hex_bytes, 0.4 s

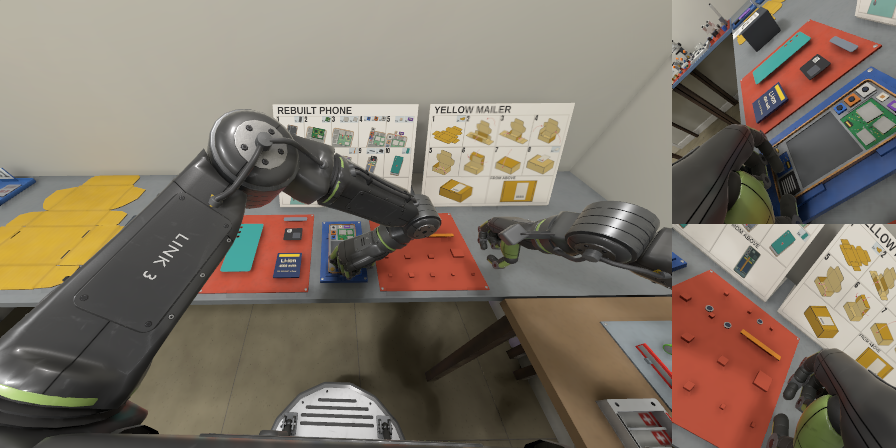R 337 416 297, -1 100 -1, -1 1 100, 7, tips 17 31 107, 18 63 108, 7 44 74, -10 40 66, -22 39 60. L 39 480 303, -2 100 0, 100 2 2, 14, tips 17 -26 106, 17 -67 108, 7 -43 68, -10 -41 61, -22 -40 55. Base. Camera 492, 0 73 69, 100 0 0

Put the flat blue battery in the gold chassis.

800800800800800800EC78008008008008008008008008008008008008008008008047F5781800800800D908008008008008008008008008347FD80D82E7F67FA816800800800
